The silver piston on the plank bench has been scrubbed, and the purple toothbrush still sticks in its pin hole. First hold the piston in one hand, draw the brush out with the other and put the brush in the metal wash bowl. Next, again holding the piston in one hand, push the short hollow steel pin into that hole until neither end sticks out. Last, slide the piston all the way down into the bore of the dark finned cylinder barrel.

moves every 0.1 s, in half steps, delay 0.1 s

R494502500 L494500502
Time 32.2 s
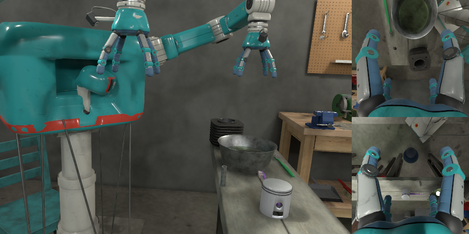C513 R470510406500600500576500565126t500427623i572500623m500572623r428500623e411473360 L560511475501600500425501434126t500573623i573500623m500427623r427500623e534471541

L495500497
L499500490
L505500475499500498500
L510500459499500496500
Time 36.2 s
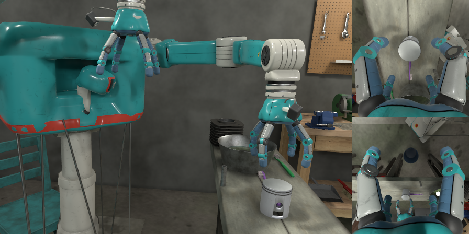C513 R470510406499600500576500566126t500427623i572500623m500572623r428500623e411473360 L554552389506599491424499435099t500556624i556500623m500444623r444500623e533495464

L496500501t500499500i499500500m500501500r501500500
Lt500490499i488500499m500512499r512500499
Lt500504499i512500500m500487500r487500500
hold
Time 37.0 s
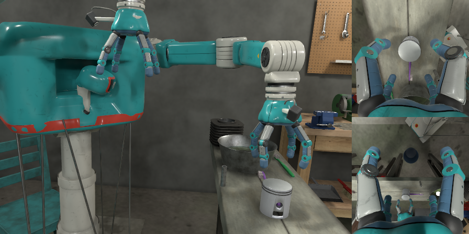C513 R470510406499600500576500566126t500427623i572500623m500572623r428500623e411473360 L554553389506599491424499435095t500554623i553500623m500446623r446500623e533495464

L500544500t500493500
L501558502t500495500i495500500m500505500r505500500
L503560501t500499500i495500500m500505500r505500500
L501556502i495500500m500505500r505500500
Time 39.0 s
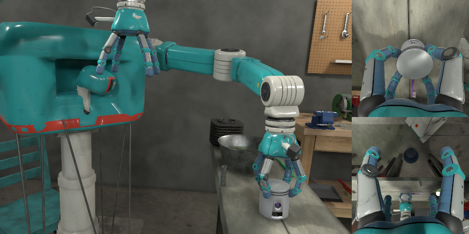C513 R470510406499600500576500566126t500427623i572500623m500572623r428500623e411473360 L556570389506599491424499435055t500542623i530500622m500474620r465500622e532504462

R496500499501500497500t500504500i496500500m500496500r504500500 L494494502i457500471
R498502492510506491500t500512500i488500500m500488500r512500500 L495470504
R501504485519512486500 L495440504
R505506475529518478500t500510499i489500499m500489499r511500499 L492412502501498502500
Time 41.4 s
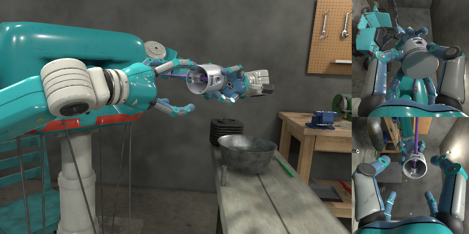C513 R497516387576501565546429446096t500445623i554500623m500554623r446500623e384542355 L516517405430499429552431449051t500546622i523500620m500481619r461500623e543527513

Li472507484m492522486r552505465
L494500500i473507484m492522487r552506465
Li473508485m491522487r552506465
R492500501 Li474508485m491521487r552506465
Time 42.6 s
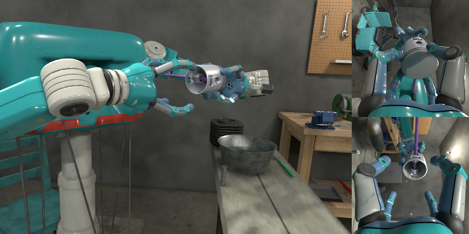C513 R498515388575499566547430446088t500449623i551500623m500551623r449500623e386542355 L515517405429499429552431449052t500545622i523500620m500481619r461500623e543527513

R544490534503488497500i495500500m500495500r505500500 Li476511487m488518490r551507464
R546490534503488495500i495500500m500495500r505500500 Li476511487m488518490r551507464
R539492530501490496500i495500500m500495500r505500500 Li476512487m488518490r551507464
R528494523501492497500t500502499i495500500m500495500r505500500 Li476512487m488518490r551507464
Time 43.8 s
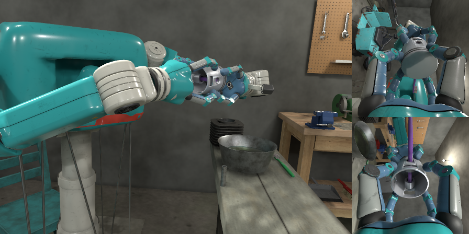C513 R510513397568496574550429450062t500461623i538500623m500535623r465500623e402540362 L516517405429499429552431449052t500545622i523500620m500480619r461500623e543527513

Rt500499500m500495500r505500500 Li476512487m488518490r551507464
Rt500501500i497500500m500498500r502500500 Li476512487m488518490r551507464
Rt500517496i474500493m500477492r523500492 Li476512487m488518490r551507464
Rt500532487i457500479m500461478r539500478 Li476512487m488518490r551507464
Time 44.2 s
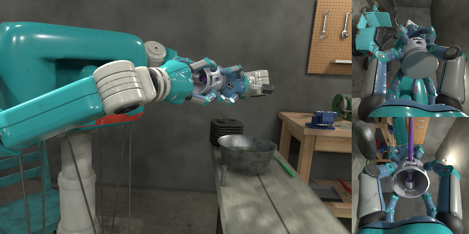C513 R510513397568496574550429450057t500462623i538500623m500532623r468500623e402540362 L516517405429499429552431449052t500545622i523500620m500480619r461500623e543527513

Rt500539480i450500468m500453467r547500467 Li476512487m488518490r551507464
Rm500455468r545500468 Li476512487m488518490r551507464
Rm500456469r544500469 Lt500474493i483507492m494513494r541504479
Rt500537481r543500470 Lt500494499i496502499m498503499r511502498
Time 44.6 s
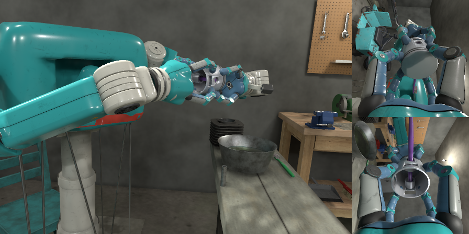C513 R510513397568496574550429450054t500463623i537500623m500530622r470500622e402540362 L515517405429499429552431449052t500545622i523500620m500480619r461500623e543527513

Lt500501500i501500500m500499500r499500500
Lt500502500i502500500m500498500r498500500
Lt500503500i503500500m500497500r498500500
Lt500504500i507500501m500493501r496500500
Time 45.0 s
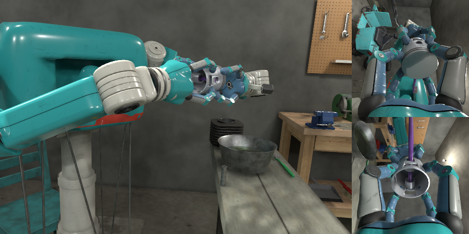C513 R510513397568496574550429450054t500463623i537500623m500530622r470500622e402540362 L516517405429499429552431449058t500548622i526500621m500478620r458500623e543527513

Lt500505500i520500501m500479502r495500500
Lt500501501i518500502m500476503r496500500
Lt500497501m500482502r498500500
Ri450499468m501457470r543499470 Lt500494501
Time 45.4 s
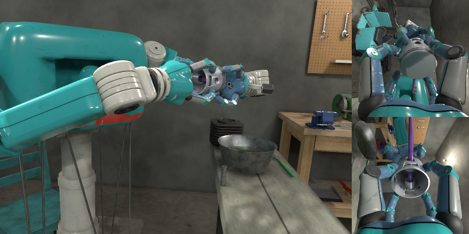C513 R510513397568496574550429450054t500463623i537500623m500530622r470500622e402540362 L516517405429499429552431449081t500551623i543500623m500457623r454500623e543527513

Ri450499468m501457470r543499470
Ri450499468m501457470r543499470
Ri450499468m502456470r543499470 Lt500498500i501500500
Ri450499468m502457470r543499470
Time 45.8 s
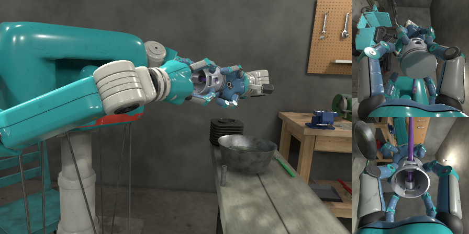C513 R510513397568496574550429450054t500463623i537500623m500530622r470500622e402540362 L516517405429499429552431449079t500547623i545500623m500455623r454500623e543527513

Ri450498468m502457470r543498470 L497502503
Ri450498468m502457470r543498470 L503500510t500498500
Ri450498468m502457470r543498470 L511500515
Ri450498468m502457470r543498470 L517500522
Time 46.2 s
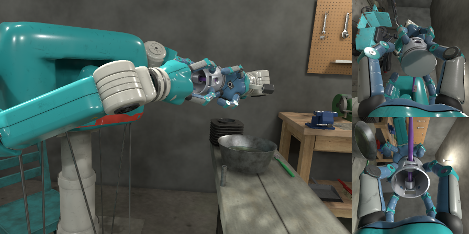C513 R510513397567496574550429450054t500463623i537500623m500530622r470500622e402540362 L517517407429499429552432449079t500547623i545500623m500455623r454500623e543526514

R495498497499504503500i450498468m502457470r543498470 L521498527
R491498490494516508500i450498468m502457470r543498470e498474482 L524498530t500497499
R489496485488528516500i450498468m502457470r543498470 L525498532t500499500
R487496479484536522500i450498468m502457470r543498471 L525498532t500501500
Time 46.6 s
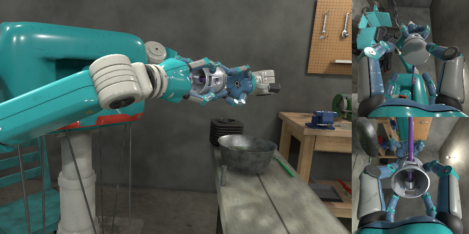C513 R510513395575505566550430448054t500463623i537500623m500530622r470500622e397535356 L524517413429499429552432449076t500544623i545500623m500455623r454500623e542525520

R486494477485540526500i450498468m502457470r543498471e477386440 L525496532
R486494475488540527500i450498467m502457470r543498470e486368450 L525496526503496501500
R486494475489538526500i450498467m503457470r543498471e505398475 L524496516508494504500
R486494477491538526500i450498467m503457470r543498471e523452499 L524494509510492505500
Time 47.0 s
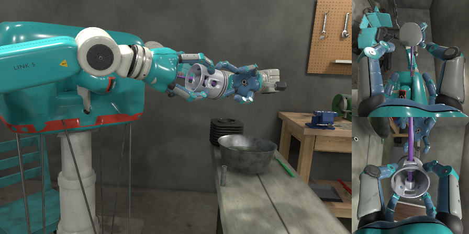C513 R508513389587527541547433442054t500463623i537500623m500530622r470500622e389512345 L530516419431500428554434449078t500546623i545500623m500455623r454500623e542523525

R488494475493544532500i450498467m503457470r543497471e539472511 L523492501513488508500
R488494468495550537500i450498467m503457471r543497471e551458515 L522490491516484512500
R489492466498554539500i450498467m503457471r543497471e561442521 L515490481519482513500
R489492466502556539500i450497467m503457471r543497471e567434527 L509490474519484513500e503488501
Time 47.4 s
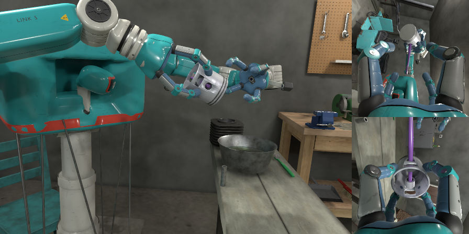C513 R506512382585552507541442430054t500463623i537500623m500530622r470500622e394504345 L536514417439503420565444448078t500546623i545500623m500455623r454500623e543518527

R488492468508554539500i450497467m503457471r543497471 L497496470511488509500e505494488
R487492466511554541500i450497467m503457471r543497472 L483500466506494505500e504502480
R490494468514552538500i450497467m503457471r543497472 L475498468
R488498470515548535500i450497467m503457471r543497472 L474502472
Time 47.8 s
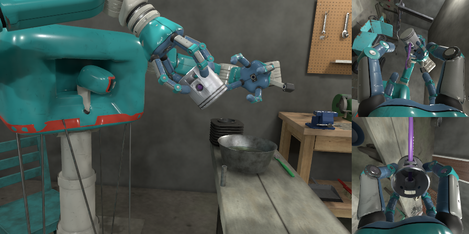C513 R505511374563575482525458413054t500463623i537500623m500530622r470500622e404491351 L534513410444505418570450449078t500546623i545500623m500455623r454500623e544517523

R488496475515538527500i450497466m503457471r542497472 L479502479
R490496482512530519500i450497466m503457471r542497472 L482500483
R492498488507518510500i450497466m503457471r542497472 L486500490
Ri450497466m503457471r542497472 L492500496
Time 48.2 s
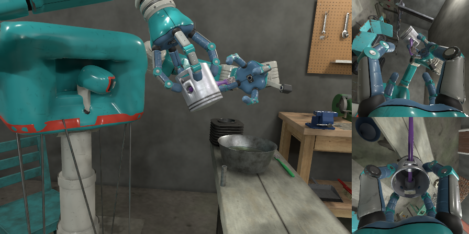C513 R503511370545586476510469406054t500463623i537500623m500530622r470500622e410486355 L532514406444505418570450449078t500546623i545500623m500455623r454500623e544517520

Ri450497466m503458472r542497472
Ri450497466m503458472r542497472
Ri450497466m503458472r542497472
Ri450497466m503458472r542497472
Ri450497466m504458472r542497473
Ri450497466m504458472r542497473 L497500499
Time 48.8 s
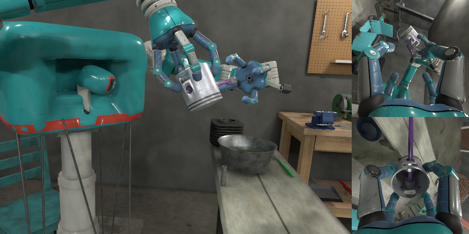C513 R503511370545586476509469406054t500463623i537500623m500530622r470500622e410486355 L532514406444505418570450449078t500546623i545500623m500455623r454500623e544517520

Ri449497466m504458472r542496473
Ri449497465m504458472r542496472
Ri449497466m504458473r542496473
Ri450497466m504458473r542496473
Ri450497466m504458473r542496473 L490500495t500495500i495500500m500505500r505500500
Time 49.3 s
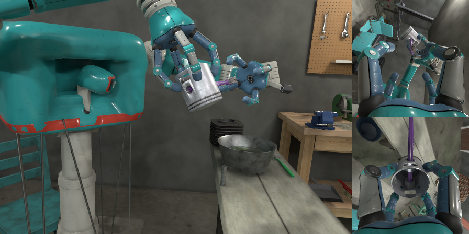C513 R503511370545586476510469406054t500463623i537500623m500530622r470500622e410486355 L532514406444505418570450449078t500546623i545500623m500455623r454500623e545517520

Ri449497466m504458473r542496473 L481500481
Ri449497465m504458472r542496473 L473500467497500499500t500495500i495500500m500505500r505500500
Ri449497465m504458472r542496473 L468502460t500495500i495500500m500505500r505500500
Ri450497466m504458473r542496474 L468502460497500499500t500495500i495500500m500505500r505500500
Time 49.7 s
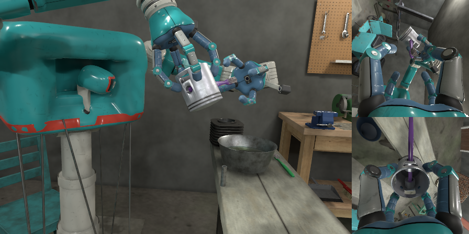C513 R503511369545586476510469406054t500463623i537500623m500530622r470500622e410486355 L528514400444504418570449450068t500540623i540500623m500459623r459500623e545519514

Ri450496466m504458473r541496474 L472502465t500495500i495500500m500505500r505500500
Ri450496466m504458473r541496474 L477502474t500495500i495500500m500505500r505500500
Ri449496465m504458473r541496474 Lt500495500i495500500m500504500r505500500
Ri449496465m504458473r541496474 Lt500495500i495500500m500505500r505500500
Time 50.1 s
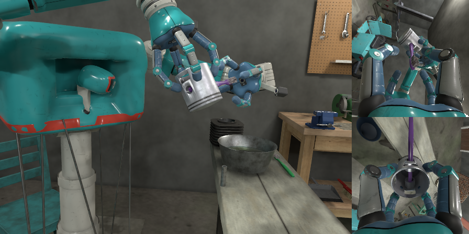C513 R503511369545586476510469406054t500463623i537500623m500530622r470500622e410486355 L524515395443504418570449450056t500534623i535500623m500465623r464500623e545520509

Ri450496465m504459473r541496473 Lt500495500i495500500m500504500r505500500
Ri450496466m504459474r541496474 Lt500495500i495500500m500504500r505500500
Ri450496466m504459474r541496474 Lt500495500i495500500m500504500r505500500
Ri450496466m505459474r541496474 Lt500495500i495500500m500504500r505500500
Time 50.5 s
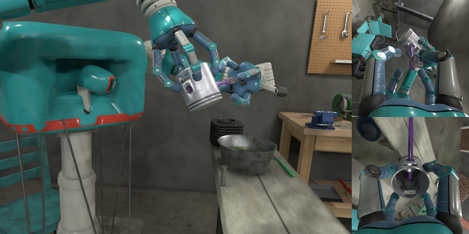C513 R503511369545586476510469406054t500463623i537500623m500530622r470500622e410486355 L524515395444504418570449450046t500528623i529500623m500469623r470500623e545520509

Ri450496466m505459474r541496474 Lt500495500i495500500m500504500r505500500
Ri450496466m505459474r541495474 Lt500495500i495500500m500504500r505500500
Ri450496466m505459474r541495475 Lt500495500i495500500m500504500r505500500
Ri450496466m505459474r541495475 Lt500495500i495500500m500504500r505500500
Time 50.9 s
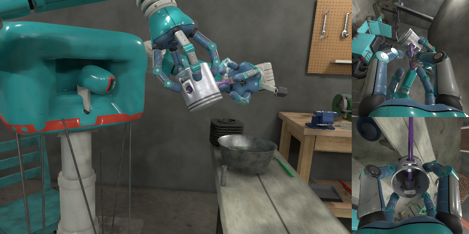C513 R503511370545586476510469406054t500463623i537500623m500530622r470500622e410486355 L524515395444504418570449450036t500522623i524500623m500474623r475500623e545519509

Ri450496466m505459474r541495475 Lt500495500i495500500m500504500r505500500
Ri450496466m505459474r541495475 Lt500495500i495500500m500504500r505500500
Ri450496465m505459474r541495474 Lt500500499i495500500m500504500r505500500
Ri449496465m505459474r541495475 Lt500501499i495500500m500504500r505500500
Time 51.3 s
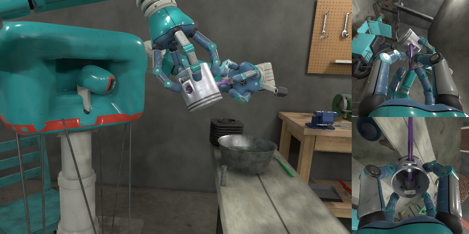C513 R503511370545586476510469406054t500463623i537500623m500530622r470500622e410486355 L524514395444504417570449450027t500518624i519500623m500478623r480500623e545519509

Ri450496465m505459474r541495474 Li495500500m500504500r505500500
Ri450496466m505459474r541495475 Li495500500m500504500r505500500
Ri450496466m505459474r540495475 Lt500501500i495500500m500504500r505500500
Ri450496466m505459475r540495475 Li495500500m500504500r505500500
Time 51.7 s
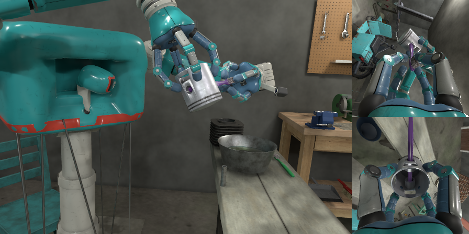C513 R503511370545586476510469406054t500463623i537500623m500530622r470500622e410486355 L524515395444504418570449450025t500520623i514500623m500482623r485500623e545519509

Rt500537480i450496465m505459474r540495475 Li495500500m500504500r506500500
Ri450496465m505459474r540495475 Li494500499m500505500r501500499
Ri450496466m505459475r540495476 Li499500499m500505500
Rt500537481i450495466m505460475r540495475 Lm500505500r500500499
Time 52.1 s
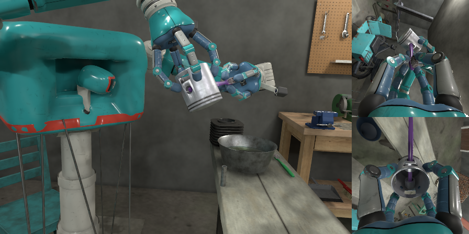C513 R503511369545586476510468406054t500463622i537500623m500530622r470500622e410486355 L524514395444504418570449450021t500521623i510500624m500487623r486500624e545519509

Ri450495466m505460475r540495475 Lm500505500
Ri450495466m506460475r540495476 Lm500505500
Ri450495466m506460475r540494476 L499498504m500505500
Ri450495466m506460475r540494476 L508498518m500505500
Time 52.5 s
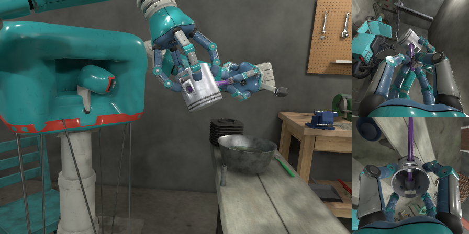C513 R503511369545586476510469406054t500463622i537500623m500530622r470500622e410486355 L525514395443504418570449450016t500521623i511500623m500492623r486500624e545519510

Ri450495466m506460475r540494476 L518498532m500506500
Ri450495466m506460475r540494476 L521498540t500490495i485500491m500515490r517500490
Ri450495466m506460475r540494476 L523498541t500480490i472500480m500526478r529500480
Ri450495466m506460475r540494476 L523498541t500477487i469500475m500529472r532500475
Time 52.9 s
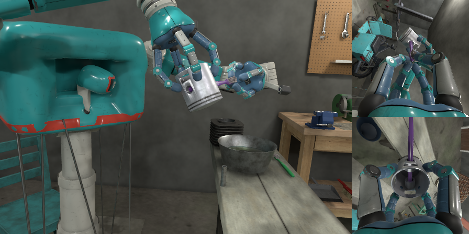C513 R503511370545586476510469406054t500463622i537500623m500530622r470500622e410486355 L530514403444504418570449450000t500513619i508500621m500499621r492500621e545519517

Ri450495466m506460475r540494476 L523498541t500482488i467500471m500529470r531500473
Ri450495466m506460475r540494476 L523498539t500506506i499500502m500497504r500500503
Ri450495466m506460476r540494476 L517498533t500506506
Ri450495466m506460476r540494476 L508498518i498500501
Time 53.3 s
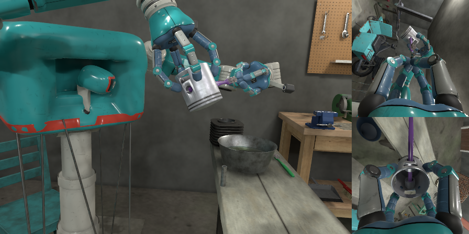C513 R503511370545586476510469406054t500463622i537500623m500530622r470500622e410486355 L536514411444504418570449450000t500512621i510500624m500498622r490500623e544518524

Ri450495466m506460476r540494476 Lt500499502i494500499r506500500
Ri450495466m506460476r539494476 Lt500496501i493500499r508500499
Ri450495466m506460476r539494477 Lt500495500
Ri450495466m506460476r539494477 Lt500495500i493500498
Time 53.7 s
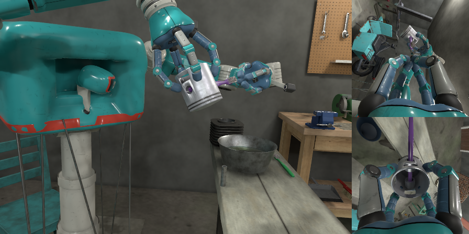C513 R503511369545586476510469406054t500463622i537500623m500530622r470500622e410486355 L536514412444504418570449450000t500510623i509500626m500497624r491500626e544518524

Ri450495466m506460476r539494477 L493500498t500504499i505500497m500489499r495500497
Ri450495466m506460476r539494477 L489500493t500513499i513500497m500481499r487500497
Ri450495466m506460476r539494477 L486500488t500519500i518500498m500477500r482500498
Ri450495466m507461476r539493477 L485500486r484500499
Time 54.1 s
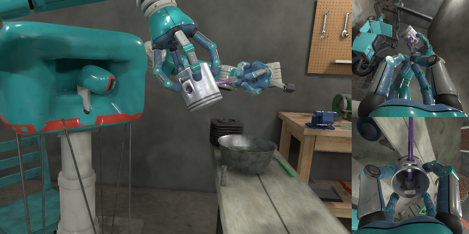C513 R503511370545586476510469406054t500463622i537500623m500530622r470500622e410486355 L535514411444504418570449450023t500519623i517500623m500484623r483500623e544518523

Ri450495466m507461476r539493477 L485500486
Ri450495466m507461476r539493477 L485500486i505500500m500495500r495500500
Ri450495466m507461476r539493477 L485502486
Ri450495466m507461477r539493477 L485502486
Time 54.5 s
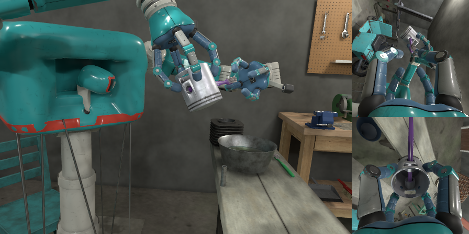C513 R503511370545586476510469406054t500463622i537500623m500530622r470500622e410486355 L533514407443504418570449450042t500528623i527500623m500473623r473500623e544519521

Ri450495466m507461477r539493477 L485500486
Ri450494466m507461477r539493477 L485500486
Ri450494466m507461477r539493477 L486500488
Ri450494466m507461477r539493478 L488500489
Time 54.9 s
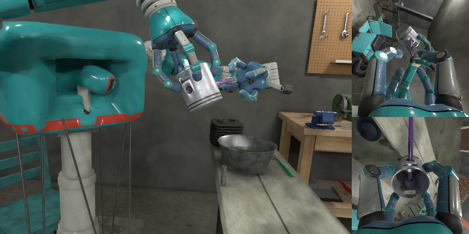C513 R503511369545586476510469406054t500463622i537500623m500530622r470500622e410486355 L531514405443504418570449450042t500528623i528500623m500473623r473500623e544519518

Ri450494466m507461477r539493478 L489500493
Ri450494466m507461477r539493478 L492500496
Ri450494465m507461477r539493477
Ri450494465m507461477r539493477
Ri450494465m507461477r539493477
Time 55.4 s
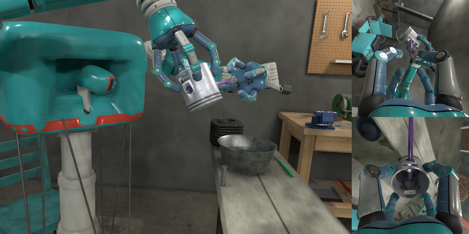C513 R503511370545586476510469406054t500463622i537500623m500530622r470500622e410486355 L530514403444504418570449450042t500528623i528500623m500473623r473500623e544519517

Ri451494466m507461477r539493477 L489500493t500494500i495500500m500505500r505500500
Ri451494466m507461477r538493477 L475500474
Ri451494466m507461477r538493477 L464500459t500494500i495500500m500505500r505500500
Ri451494466m507461477r538493478 L463500457502498499500t500494500i494500500m500505500r505500500
Ri451494466m508462477r538492478 L468500466t500494500i494500500m500505500r505500500
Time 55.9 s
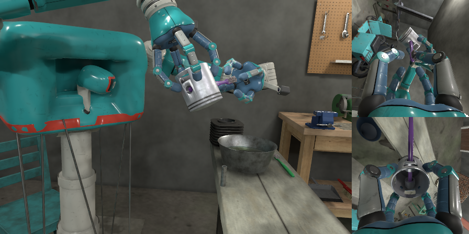C513 R503511369545586476510469406054t500463622i537500622m500530622r470500622e410486355 L526514397444504418570449450032t500522623i523500623m500477623r477500623e545519511

Ri451494466m508462477r538492478 Lt500494500i494500500m500505500r505500500
Ri451494466m508462478r538492478 L491500497t500500499i494500500m500505500r506500500
Ri450494466m508462478r538492478 Li494500500m500505500r506500500
Ri451494466m508462478r538492478 Lt500501499i494500500m500505500r506500500
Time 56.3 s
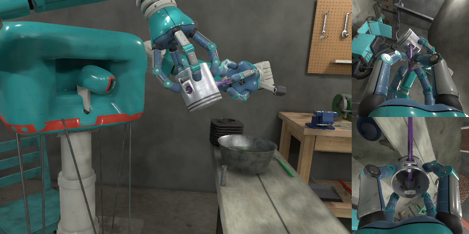C513 R503511370545586476510468406054t500463622i537500622m500530622r470500622e410486355 L523514394444504417570449450023t500519624i517500624m500482623r483500623e545519509

Ri451494467m508462478r538492478 Li494500500m500506500r506500500
Ri451494467m508462478r538492478 Li494500500m500506500r506500500
Ri451494466m508462478r538492478 Li494500500m500506500r506500500
Ri451494466m508462478r538492478 Li498500499m500506500r501500499
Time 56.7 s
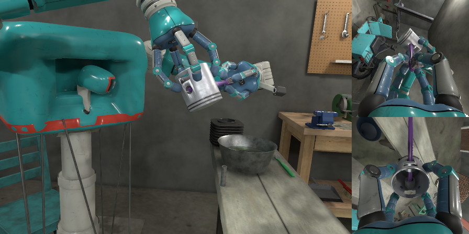C513 R503511369545586476510468406054t500463622i537500622m500530622r470500622e410486355 L523514394444504417570449450019t500520623i512500624m500488624r488500624e545519509

Ri451494466m508462478r538492478 Lm500506500
Ri451494466m508462478r538492478 Lm500506499
Ri451493466m508462478r538492478 Lt500489495i482500490m500515490r519500490
Ri451493466m508462478r538492478 Lt500476486i465500473m500530473r535500473
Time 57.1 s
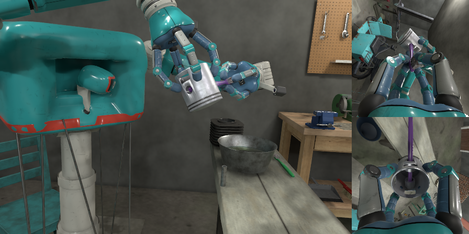C513 R503511370545586476510468406054t500463622i537500622m500530622r470500622e410486355 L523514394444504417570449450012t500519623i511500624m500495623r488500623e545519509

Ri451493466m508462478r538492478 Lt500467475i456500453m500538454r544500454
Ri451493466m508462478r538492478 Lt500468475i457500452r543500453
Ri451493466m508462478r538492478
Ri451493466m508462478r538492478
Ri451493467m508463479r537491479
Ri451493467m508463479r537491479
Ri451493466m509463478r537491479 L500500506
Ri451493466m509463479r537491479 L510498520
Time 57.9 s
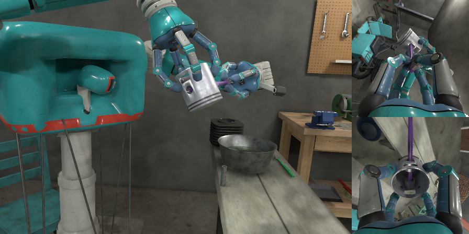C513 R503511370545586476510469406054t500463622i537500622m500530622r470500622e410486355 L524514394444504417570449450008t500517622i509500623m500496622r490500623e545519509

Ri451493466m509463479r537491479 L519498534
Ri451493467m509463479r537491479 L522496541
Ri451493467m509463479r537491479 L522496541
Ri451493467m509463479r537491479 L524498543
